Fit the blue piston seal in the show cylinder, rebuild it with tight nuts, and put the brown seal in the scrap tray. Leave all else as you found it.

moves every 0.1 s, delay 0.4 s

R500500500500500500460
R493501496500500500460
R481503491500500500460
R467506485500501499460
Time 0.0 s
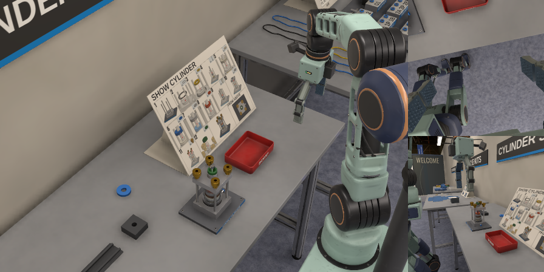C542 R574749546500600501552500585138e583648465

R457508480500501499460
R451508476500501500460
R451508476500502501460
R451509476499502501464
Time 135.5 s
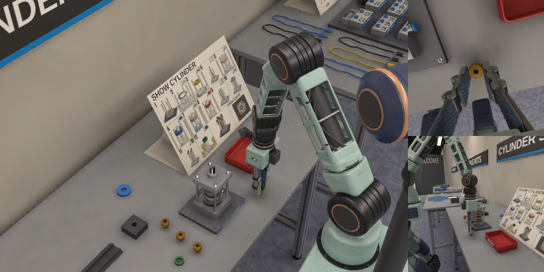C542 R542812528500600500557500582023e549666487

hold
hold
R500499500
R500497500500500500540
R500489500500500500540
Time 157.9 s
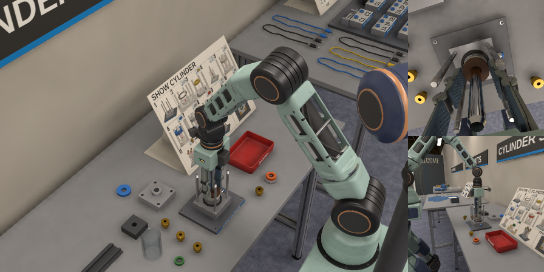C542 R505799515500600500557500582045e538664468

R500491500500500500500
R500483500
R500475501
R500471501
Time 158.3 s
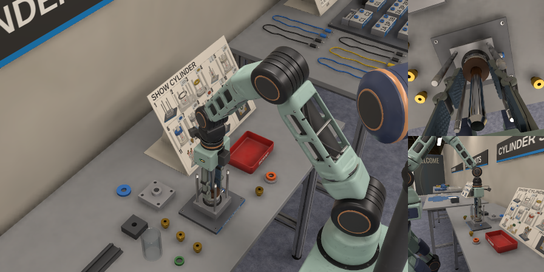C542 R505799515500600500557500582044e538664469

R500469500
R500469500
R500468500
R500468500
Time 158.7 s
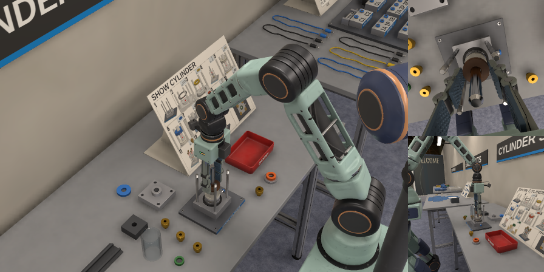C542 R505790515499600500557500582044e542661466

R500469500
R500470502
R504475508500502500500
R509483517500503500500
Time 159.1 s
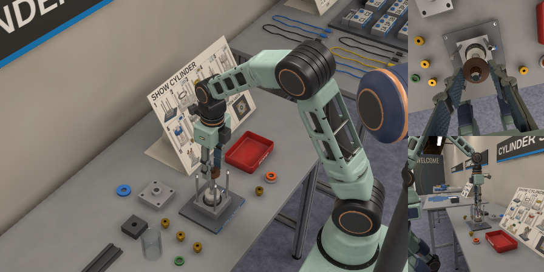C542 R505777515499600500557500582044e549656462

R515498528500505500500
R519513536500507499500
R521524540500509500500e481512521
R521528540501510500500
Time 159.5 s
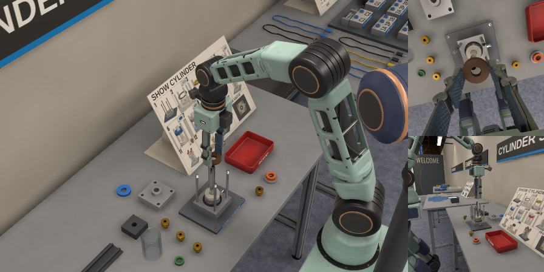C542 R507764519499600500559500581044e556653460

R520530537501511500500
R520531537501512500500
R520531537501512500500
R520530536501512500500
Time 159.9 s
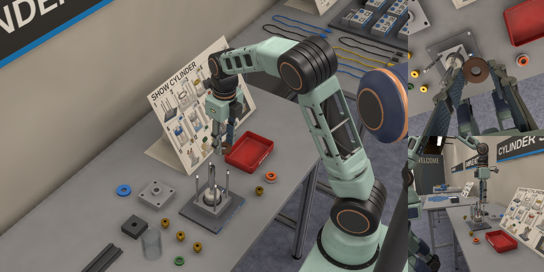C542 R516773535500600500569500573044e549658469

R519531536501512500500
R520532537501511500500
R519530535501509501500
R518528533501508501500
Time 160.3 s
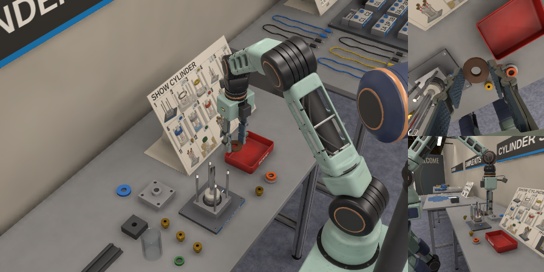C542 R523784549500600499579500561044e544664479

R515523527501506500500
R510516519501504500500
R505508510
hold
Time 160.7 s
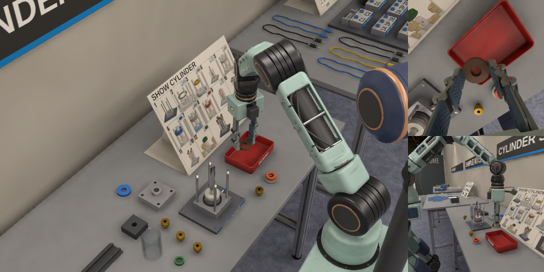C542 R532798565500600500588500548044e541675494

hold
hold
R501502499
R502505499
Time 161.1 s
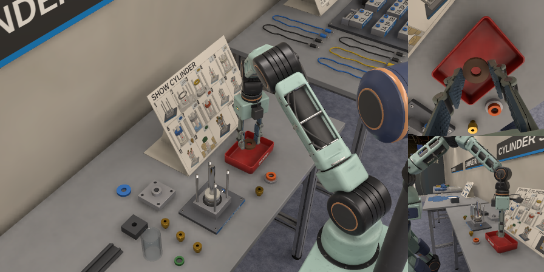C542 R536804572500600500590500543044e542683502

R501509499
R500512499
R500517500e495511505
R501521500e495513507
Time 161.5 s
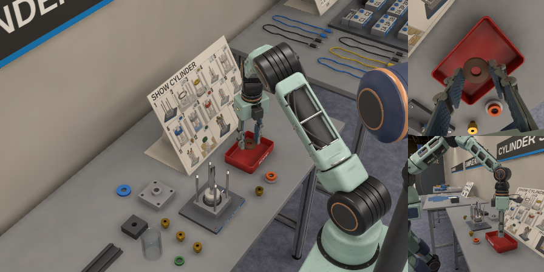C542 R536805572500600500590500543044e542683502

R500519500e497510506
R500513500e498506504
hold
R500502500
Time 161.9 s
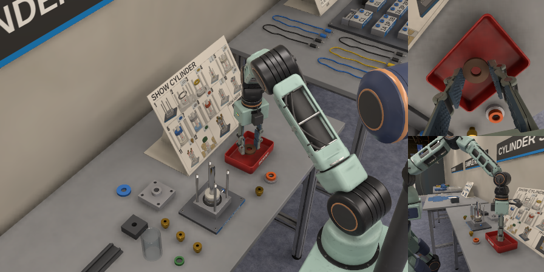C542 R536811572500600500590500543044e541686504

hold
hold
R500501500
R500501500500500500513
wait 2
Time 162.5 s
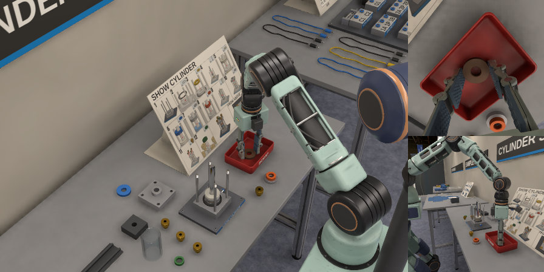C542 R536815572500600500590500543044e540689506

hold
R500497500
R500489500
R499480499
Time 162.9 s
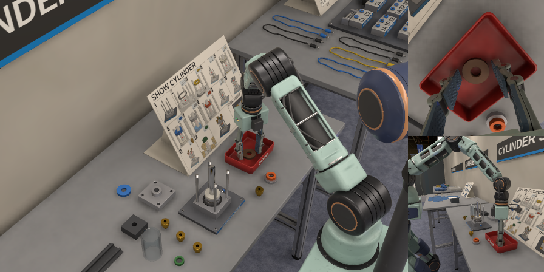C542 R536815572500600500590500543057e540689506

R498472499500500500503
R496468499
R486468495500499500500
R475469490500497500500
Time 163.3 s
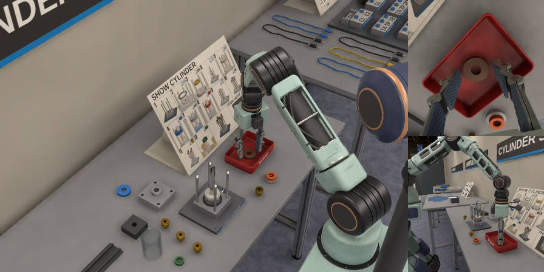C542 R536812572500600500590500543057e540687505

R466469486500496499500
R461470484499496499500
R458471483499495500500
R458472483500494500500
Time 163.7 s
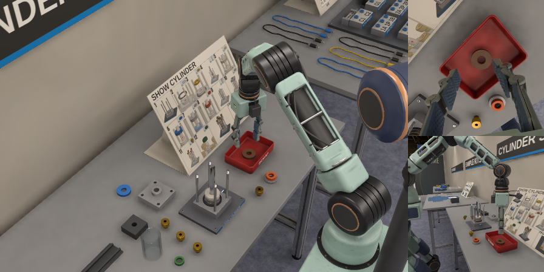C542 R532798570499600501590500544060e541680499

R458472483500494500500
R458472482499494500500
R457472482499493500500
R456473482500492500500
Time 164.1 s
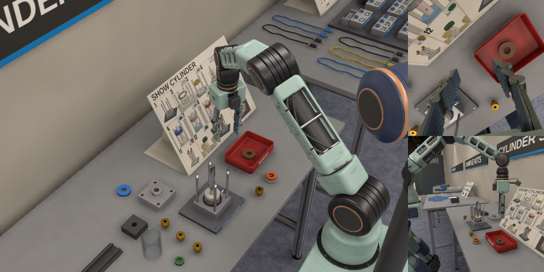C542 R515785563500600500586500551060e538675490

R455479482500492500500e487505489
R452485481500492501500e484510491
R451496480500492500500
R451504479500491500500
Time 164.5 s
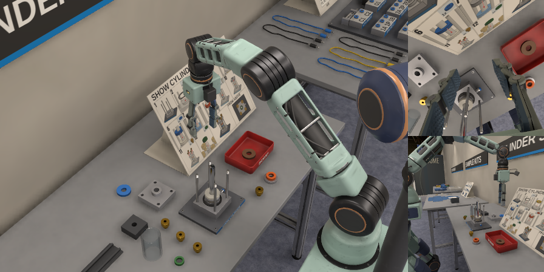C542 R496773555500600500581499559060e534673483

R453515480499492501500
R457525482499493501500
R461532484500493501500
R461536484500493501500
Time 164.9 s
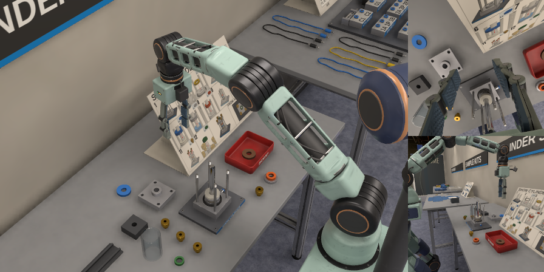C542 R475767547501600501573499569060e528677479

R463537485500494501500
R465537485500495501500
R465538485501495501500
R469538487501496501500
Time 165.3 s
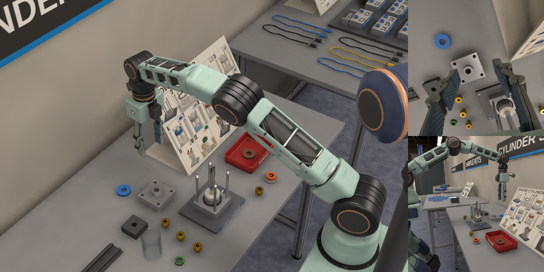C542 R454781538501600500563500577060e516693480

R478536491
R486533495500499501500
R493528498
R498524499
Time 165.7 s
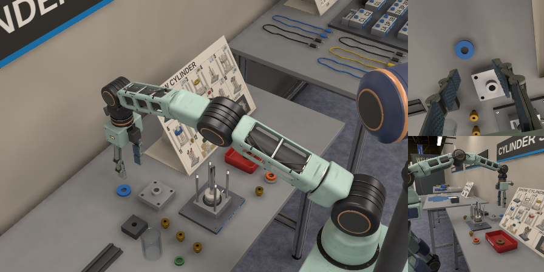C542 R440797532501600500558499582060e508710481

R500514500
hold
hold
hold
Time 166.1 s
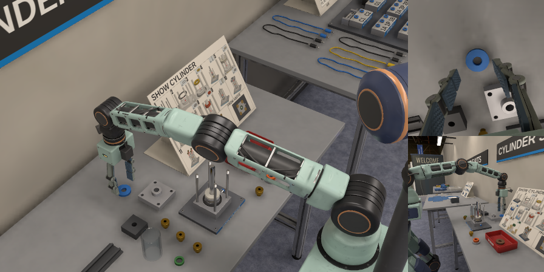C542 R436809531500600500557500582060e506721482

hold
R498502504
R497504507
R498507506
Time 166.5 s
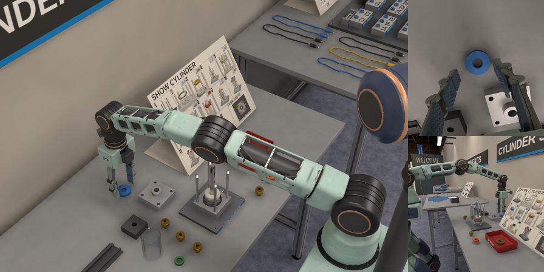C542 R436811531500600500557500582060e506721482

R500508502
R500508500
R500508500500500500476
R500505500
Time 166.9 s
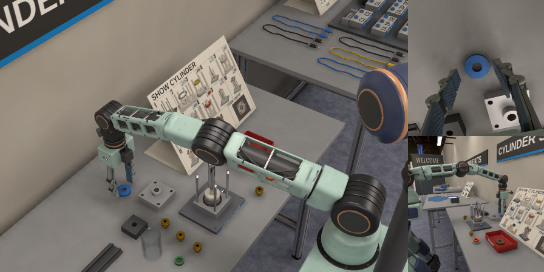C542 R435812533500600500557500582060e506726484

R500502500
hold
hold
hold
